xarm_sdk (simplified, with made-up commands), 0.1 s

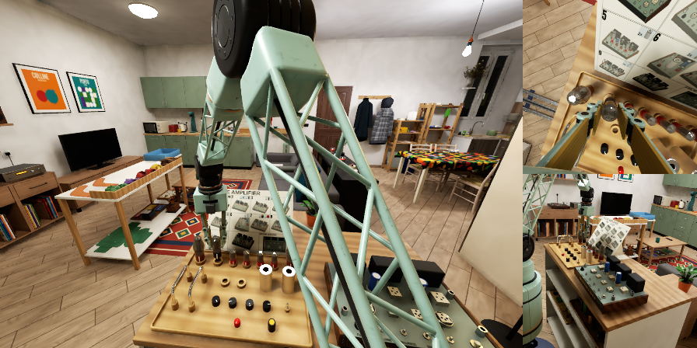R 740 184 1009, 0 0 -100, -15 -99 0, 35. Base. Head -17 20. Camera 70 184 1545, 90 -27 -34, -29 -96 0
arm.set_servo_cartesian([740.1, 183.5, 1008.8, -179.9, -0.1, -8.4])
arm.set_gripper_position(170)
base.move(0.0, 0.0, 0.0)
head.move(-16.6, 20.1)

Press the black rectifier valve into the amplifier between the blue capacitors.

arm.set_servo_cartesian([733.5, 173.0, 1056.6, -179.9, 0.1, -8.4])
arm.set_gripper_position(0)
base.move(0.1, 0.0, 0.0)
